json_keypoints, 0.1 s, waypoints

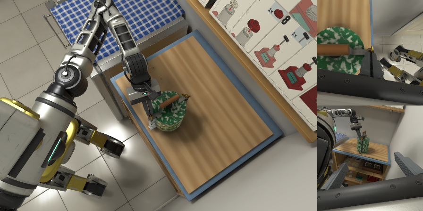R 179 -270 313, 41 90 -14, 87 -33 37, 110. L 315 255 197, 33 -38 -87, -75 -67 1, 3. Base. Camera 451 22 1055, -12 30 -95, 93 38 0
{"right": {"points": [130.5, -378.3, 330.6, 123.0, -248.5, 289.2, 235.7, -291.7, 337.4]}, "left": {"points": [275.0, 300.5, 300.5, 306.2, 247.8, 196.7, 323.0, 262.8, 196.6]}, "base": [0.0, 0.0, 0.000]}

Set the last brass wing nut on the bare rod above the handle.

{"right": {"points": [130.6, -378.7, 330.9, 123.0, -248.9, 289.4, 235.8, -292.1, 337.6]}, "left": {"points": [275.1, 299.6, 299.6, 307.0, 247.7, 195.8, 322.0, 260.9, 195.7]}}
